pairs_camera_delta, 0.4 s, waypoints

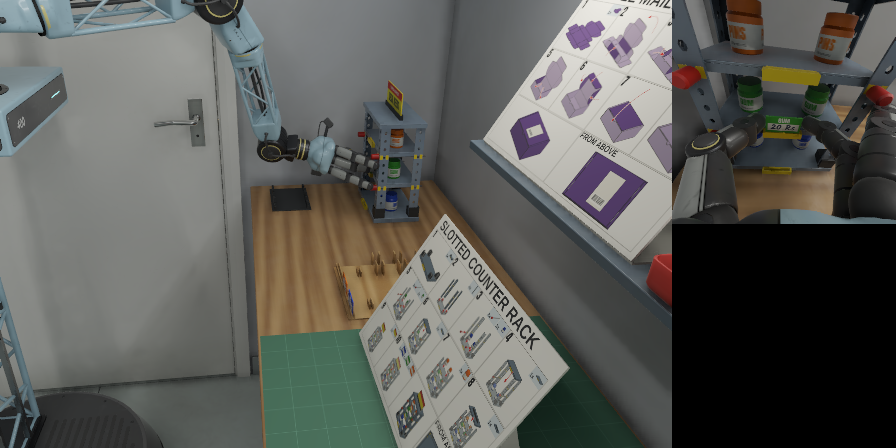R 88 -175 1607, 96 18 21, 12 40 -91, 48, tips 0 -37 176, 30 117 163, 0 34 178, -30 117 164. Base. Camera 1509, 3 -89 -45

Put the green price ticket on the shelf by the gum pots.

position x=+0 y=+0 z=+0 grip=+3 thumb thumb_x=+0 thumb_y=-1 thumb_z=+0 index index_x=+0 index_y=+1 index_z=+0 middle middle_x=+0 middle_y=+1 middle_z=+0 ring ring_x=+0 ring_y=-1 ring_z=+1 | base forward=+0 left=+0 turn_left=+0.0
